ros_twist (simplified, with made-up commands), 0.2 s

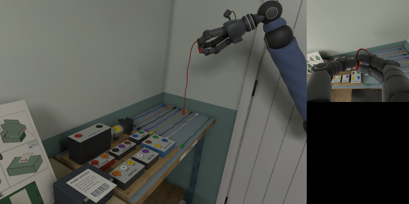R 692 -328 1252, 83 -14 -54, -39 -85 -36, 2, tips 0 -15 159, 15 8 161, -15 12 161. Base. Camera 742 553 1304, 13 -94 -33, -98 -16 8

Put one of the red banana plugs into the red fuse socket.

twist: {linear: {x: 0.054, y: 0.134, z: -0.001}, angular: {x: -0.61, y: -0.06, z: 0.55}}
gripper: {position: 0.000}
thumb: {thumb_x: 0.000, thumb_y: 0.000, thumb_z: 0.000}
index: {index_x: 0.000, index_y: 0.000, index_z: 0.000}
middle: {middle_x: 0.000, middle_y: 0.000, middle_z: 0.000}
cmd_vel: {linear: {x: 0.000, y: 0.000}, angular: {z: 0.00}}
